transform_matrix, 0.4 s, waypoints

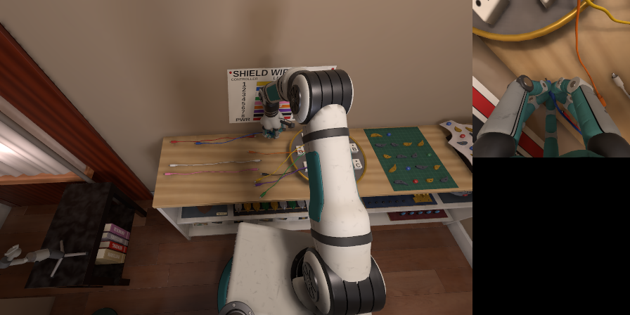R 665 124 71, 3 -20 -98, -13 97 -21, 8, tips 0 -13 144, 11 -4 143, 8 9 143, -7 9 143, -11 -4 143. Base. Camera 12 199 864, 52 9 -85, 16 -99 0
matrix: -0.991 -0.128 0.026 0.665 -0.131 0.970 -0.205 0.124 0.001 -0.207 -0.978 0.071; gripper: 0.008; thumb: 0.000 -0.013 0.144; index: 0.011 -0.004 0.143; middle: 0.008 0.009 0.143; ring: -0.007 0.009 0.143; little: -0.011 -0.004 0.143
base: 0.000 0.000 0.000

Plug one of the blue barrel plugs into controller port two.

matrix: -0.992 -0.121 0.021 0.660 -0.122 0.986 -0.117 0.106 -0.007 -0.119 -0.993 0.102; gripper: 0.000; thumb: 0.000 -0.003 0.138; index: -0.005 0.002 0.133; middle: -0.003 -0.004 0.133; ring: 0.003 -0.003 0.133; little: 0.005 0.002 0.132
